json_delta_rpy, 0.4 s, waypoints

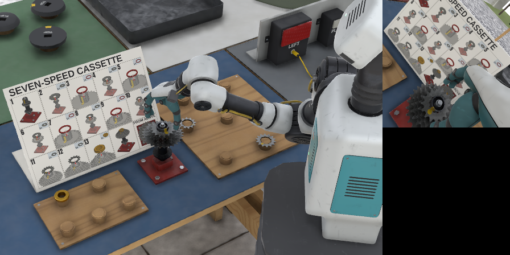R 430 -380 175, 4 2 -100, 88 -47 2, 75, tips 15 2 124, 23 92 126, 7 92 125, -10 39 65, -21 39 59. Base. Camera 226 955 1296, 7 -76 -65, -99 -12 3

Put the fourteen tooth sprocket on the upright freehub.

{"arm": {"position": {"x": -0.1, "y": -0.4, "z": 11.3}, "rotation": {"roll": 0.0, "pitch": 0.1, "yaw": 0.1}, "thumb": {"thumb_x": -0.2, "thumb_y": 0.1, "thumb_z": 0.0}, "index": {"index_x": 0.0, "index_y": 0.1, "index_z": 0.1}, "middle": {"middle_x": -0.1, "middle_y": 0.3, "middle_z": 0.0}, "ring": {"ring_x": 0.0, "ring_y": 1.0, "ring_z": 0.7}, "little": {"little_x": 0.3, "little_y": 0.1, "little_z": 0.2}}}
